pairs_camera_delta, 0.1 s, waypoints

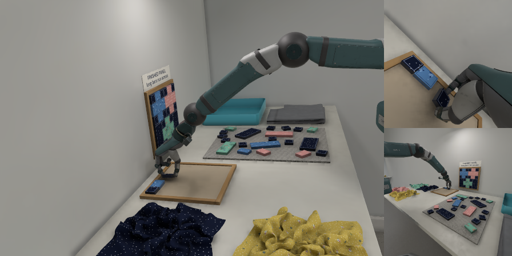R -81 158 1144, 10 95 30, -96 1 29, 18, tips 15 23 124, 15 71 126, 7 43 72. Base. Camera 518, -10 -95 -30

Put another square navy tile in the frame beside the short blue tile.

position x=+0 y=+5 z=-1 rotation rx=+0.3 ry=+0.0 rz=+0.3 grip=-2 thumb thumb_x=+0 thumb_y=+1 thumb_z=+0 index index_x=+0 index_y=-1 index_z=+0 middle middle_x=+0 middle_y=+0 middle_z=+0 | base forward=+0 left=+0 turn_left=-0.1
